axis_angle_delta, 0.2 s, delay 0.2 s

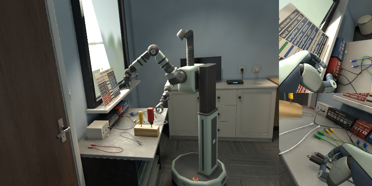R 306 166 30, -39 32 -86, 63 78 0, 0, tips 15 30 90, 16 45 91, 5 38 53, -8 35 47. L 481 386 306, -3 -17 -98, -99 16 0, 10, tips 15 -24 90, 14 -55 91, 5 -37 62, -8 -34 56. Base. Camera -883 1619 739, 68 -69 -25, -72 -69 -8

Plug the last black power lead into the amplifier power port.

right position: 1.2 -1.9 6.6; rotation: -0.46 0.67 0.58 0.1; thumb: 0.0 0.3 -0.1; index: 0.0 -0.3 -0.1; middle: 0.0 -0.1 0.2; ring: 0.0 0.0 0.1
left position: 0.0 0.0 0.0; gripper: 0.9; thumb: 0.0 0.0 0.0; index: 0.0 0.0 0.0; middle: 0.0 0.0 0.0; ring: 0.0 -0.1 0.0
